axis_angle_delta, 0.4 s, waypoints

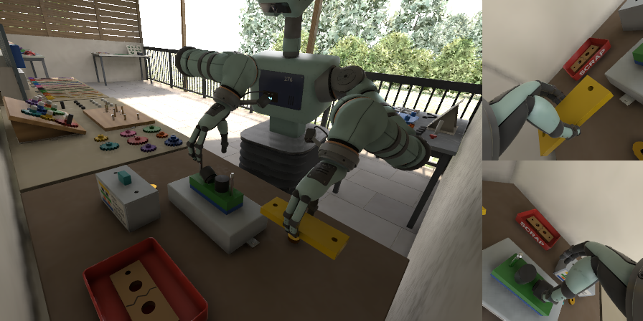R 583 75 959, 0 0 -100, 99 -17 0, 64, tips 13 0 105, 20 76 105, 5 77 105. L 614 324 914, 1 0 -100, -99 13 -1, 49, tips 13 -8 105, 20 -69 105, 5 -69 105. Base. Camera 947 408 1185, -74 -50 -44, -59 81 7

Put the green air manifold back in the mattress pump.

right position: 4.7 -6.5 -1.0; rotation: 0.40 0.05 0.91 0.7; gripper: 3.4; thumb: -0.1 1.8 0.0; index: 0.0 -1.3 0.0; middle: 0.0 -1.3 0.0
left position: -1.1 -7.0 4.0; rotation: -0.14 0.94 -0.32 0.1; gripper: 3.4; thumb: 0.1 -1.8 -0.2; index: -0.1 1.0 -0.1; middle: 0.0 0.9 -0.2
base: 0.0 0.0 0.0
